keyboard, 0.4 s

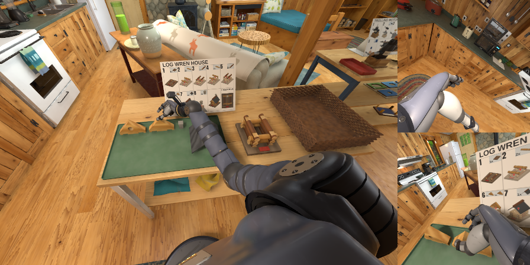R -206 507 556, -80 59 -10, -13 0 99, 26, tips 15 18 124, 15 76 126, 6 43 74, -10 40 66, -22 39 59. L -579 115 17, -46 45 76, 74 -28 61, 96, tips 15 12 123, 21 -106 124, 4 -106 125, -13 -107 122, -28 -104 102. Base. Head -36 48. Camera 622, -1 76 65, 100 1 0

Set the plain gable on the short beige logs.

R> a1 f7
